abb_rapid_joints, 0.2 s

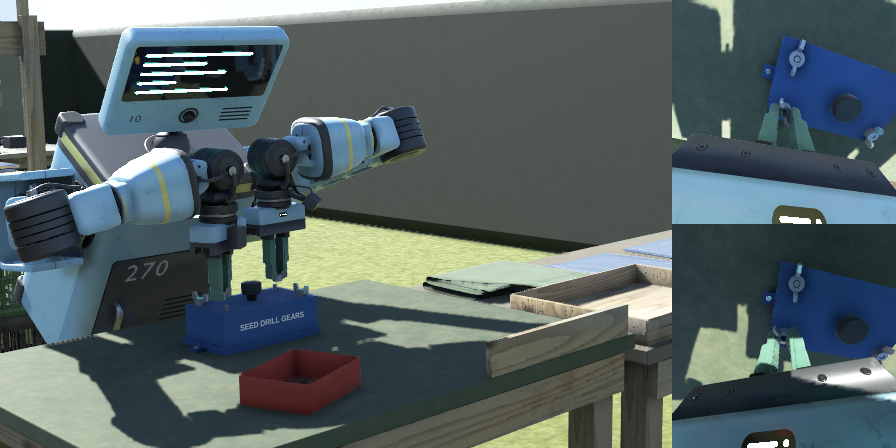R joints 129 29 -78 118 102 -100 -114, 406 -88 102, -1 0 -100, -42 91 1, 16. L joints 147 28 -93 127 111 -84 100, 352 75 106, 0 0 -100, 5 -100 0, 16. Torso joints 320. Base. Camera 1896 -1136 490, -74 65 -15, 66 75 -2
T_ROB_R: MoveAbsJ [128.5,29.4,-78.2,118.2,102.0,-100.2,-114.2], vmax, fine, tool0;
T_ROB_R: g_MoveTo 15.7;
T_ROB_L: MoveAbsJ [146.5,28.1,-93.3,126.7,111.4,-84.3,99.9], vmax, fine, tool0;
T_ROB_L: g_MoveTo 15.7;
Set_torso [319.8];
Set_base [0.0,0.0,0.0];

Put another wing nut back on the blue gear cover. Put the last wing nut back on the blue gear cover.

T_ROB_R: MoveAbsJ [128.0,29.1,-78.6,116.4,101.0,-100.2,-115.6], vmax, fine, tool0;
T_ROB_R: g_MoveTo 0.0;
T_ROB_L: MoveAbsJ [146.5,28.4,-93.1,128.9,111.3,-83.8,101.6], vmax, fine, tool0;
T_ROB_L: g_MoveTo 0.1;
